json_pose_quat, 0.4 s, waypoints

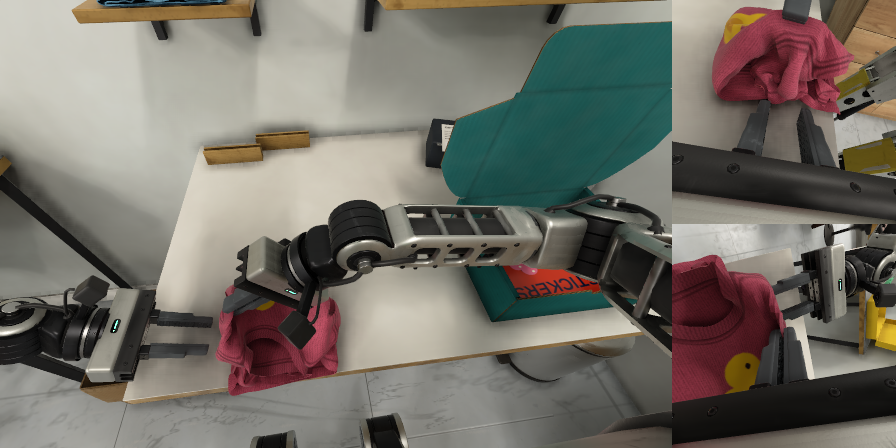R 302 103 875, 2 79 -62, 1 62 79, 2. L 292 170 807, -1 -91 -42, -100 1 0, 30. Base. Head -8 50. Camera 116 -11 1248, 64 -9 -77, -14 -99 0
{"right": {"position": [0.302, 0.103, 0.875], "rotation": [0.004, 0.010, 0.899, 0.437], "gripper": 0.002}, "left": {"position": [0.292, 0.170, 0.807], "rotation": [0.383, 0.593, -0.600, 0.376], "gripper": 0.030}, "base": [0.000, 0.000, 0.000], "head": [-0.139, 0.874]}

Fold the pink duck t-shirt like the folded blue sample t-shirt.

{"right": {"gripper": 0.000}, "left": {"position": [0.293, 0.141, 0.807], "rotation": [0.386, 0.588, -0.599, 0.382], "gripper": 0.033}}
